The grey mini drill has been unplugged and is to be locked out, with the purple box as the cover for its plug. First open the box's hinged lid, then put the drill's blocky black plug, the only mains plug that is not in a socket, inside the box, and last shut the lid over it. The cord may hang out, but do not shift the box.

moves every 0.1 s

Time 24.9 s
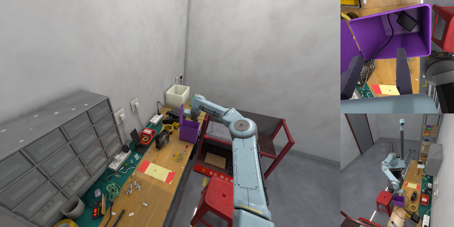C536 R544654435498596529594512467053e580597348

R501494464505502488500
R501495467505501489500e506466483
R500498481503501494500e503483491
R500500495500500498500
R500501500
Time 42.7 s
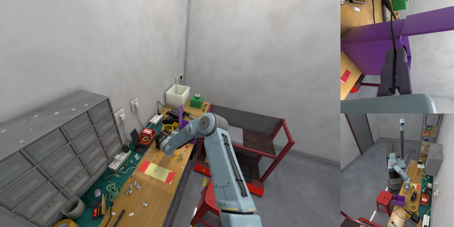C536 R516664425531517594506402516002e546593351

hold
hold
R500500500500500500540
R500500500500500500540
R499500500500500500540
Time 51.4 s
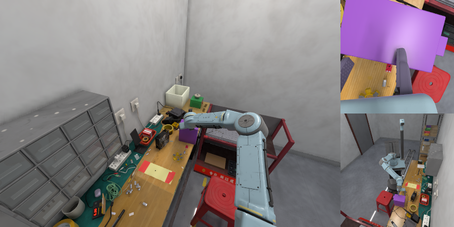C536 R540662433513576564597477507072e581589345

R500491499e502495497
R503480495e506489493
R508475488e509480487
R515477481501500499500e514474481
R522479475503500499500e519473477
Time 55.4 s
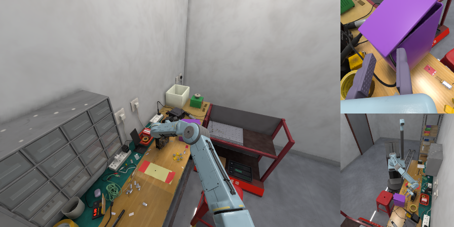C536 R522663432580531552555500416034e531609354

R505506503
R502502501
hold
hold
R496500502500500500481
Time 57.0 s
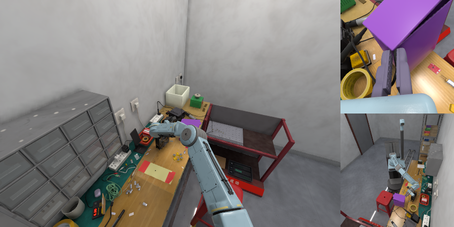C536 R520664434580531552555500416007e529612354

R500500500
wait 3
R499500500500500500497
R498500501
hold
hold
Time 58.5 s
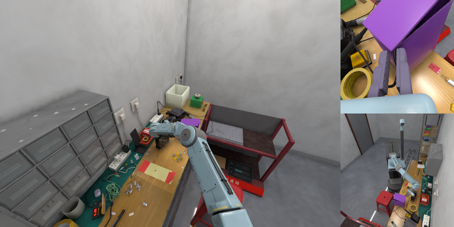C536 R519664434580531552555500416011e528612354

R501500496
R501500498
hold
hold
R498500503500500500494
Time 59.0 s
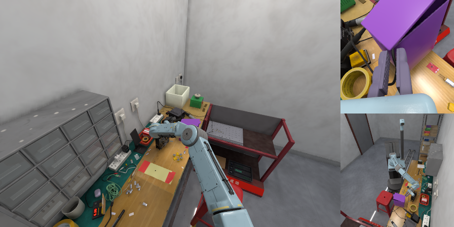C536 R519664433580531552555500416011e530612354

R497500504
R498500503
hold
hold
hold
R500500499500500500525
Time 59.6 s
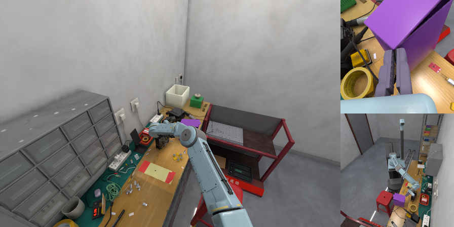C536 R519664434580531552555500416005e528614354

R500499498
R499495496
R498490493
R497488492
R496489493
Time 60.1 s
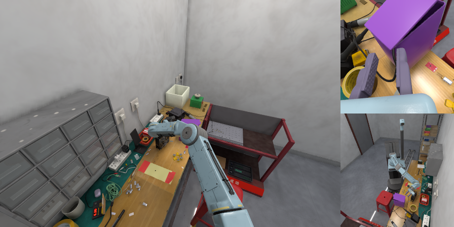C536 R518662432580531552555500416030e529609354

R497494496
R499498498
hold
hold
R508491499495494506500
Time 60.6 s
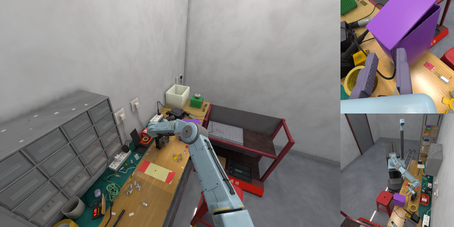C536 R517659430580531552555500416030e529607353

R517482497489488511500
R525479498487486513500e559463495
R524485501486485513500e561475494
R528490505487485512500e560484492
R532492507487485513500e560491490
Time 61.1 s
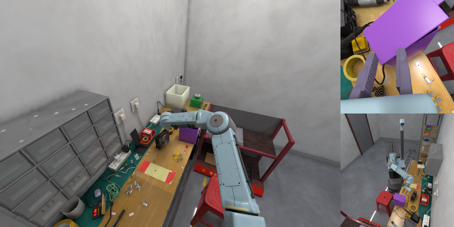C536 R529651431556558559574496433030e558591351

R533495508486485513500e558498489
R533496508487485513500e553504489
R533498508487485513500e548509489
R532500508488486512500e541515491
R522509506492491508500e526518496
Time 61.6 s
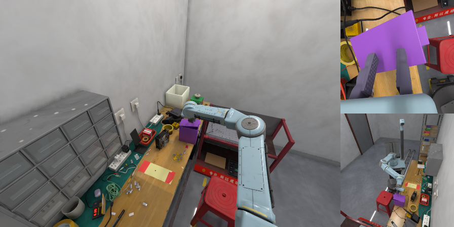C536 R547649435523582552590502457030e585594345

R511520503495495504500
R503524501
R502523500
R500517500
R499511500
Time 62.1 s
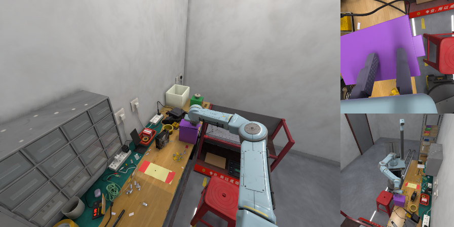C536 R550660435518585550592503461030e588601346

R500508499
R500510499500500501500
hold
R500506500
hold
hold
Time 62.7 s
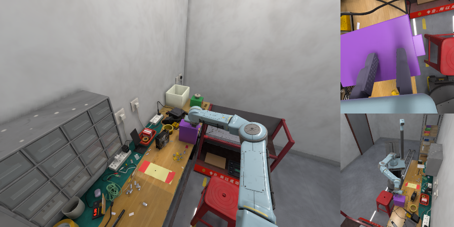C536 R550662436518584551592504461030e589602346

R500504500e501506501
R500503500
R500501500
R500500500
R500499500
R500498500
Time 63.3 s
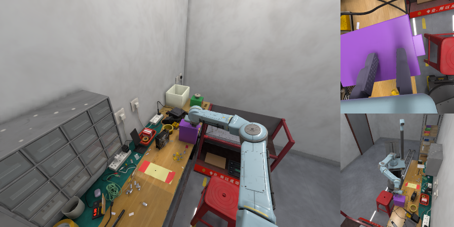C536 R550661435518585550592504461030e589603346

R500497500
R500495500
R500488500
R499480500
R496477495501499499500
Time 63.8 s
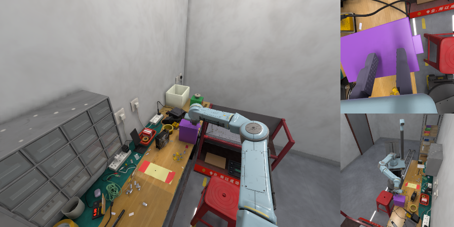C536 R550656435518585550592504461030e589599345

R492479488503499498500e502482494
R487485480504498496500e504482492
R482491475505497496500e502481492
R480495472506497495500e500480492
R482495473506498496500e498482493
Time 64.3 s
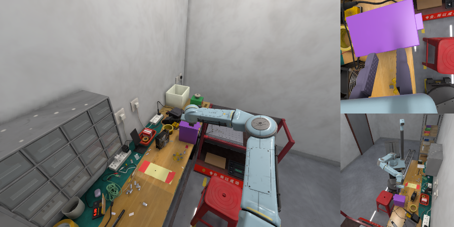C536 R543649426520580557593502464030e590589341

R488497484504498498500
R496499495501499499500
hold
hold
R504494483496500501540
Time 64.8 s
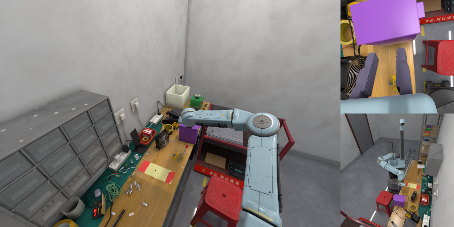C536 R539648420522577561594500466030e589586340

R508488465493500503540e515478481
R510484457492500503540e519475476
R510486458491500503535e517476476
R509486459490500503500e516477475
R509487461491500503500e514479475
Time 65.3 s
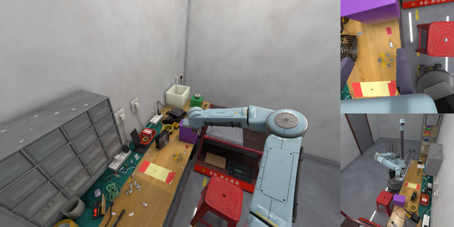C536 R544641399517586549594500467072e598574328

R506492476e508487484
R502497492498501501500e503496495
hold
R500500500499500500500
hold
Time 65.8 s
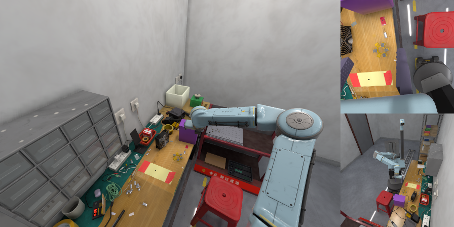C536 R545639393516588544594500466072e600570324

hold
hold
hold
hold
hold
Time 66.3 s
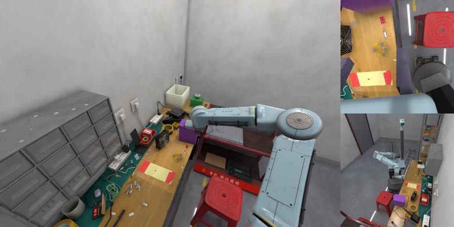C536 R545639393516588544594500466072e600570324

hold
hold
hold
hold
hold
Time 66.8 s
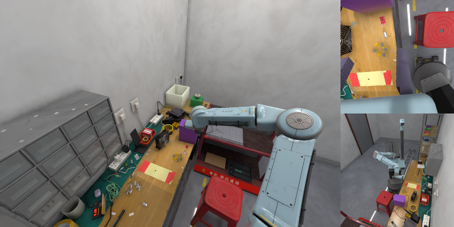C536 R545639393516588544594500466072e600570324

done
